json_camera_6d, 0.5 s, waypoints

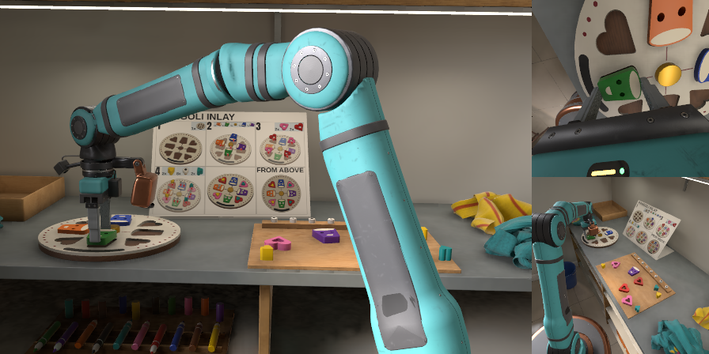R -350 114 1265, -1 98 19, 2 -19 98, 68. Camera 404, 2 -98 -19
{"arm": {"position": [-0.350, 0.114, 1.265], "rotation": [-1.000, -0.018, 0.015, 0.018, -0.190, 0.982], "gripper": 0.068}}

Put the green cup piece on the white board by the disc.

{"arm": {"position": [-0.350, 0.126, 1.267], "rotation": [-1.000, -0.018, 0.015, 0.018, -0.190, 0.982], "gripper": 0.058}}
